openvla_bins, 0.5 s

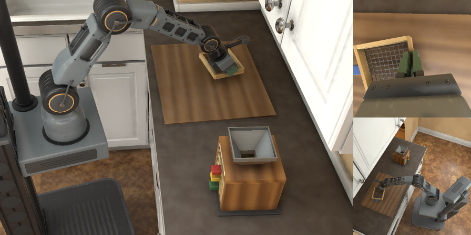R 195 -171 1585, 51 45 73, 36 66 -66, 8. Base. Camera 1043, 3 -71 -70

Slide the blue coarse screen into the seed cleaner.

90 171 81 129 91 91 0 128 128 128
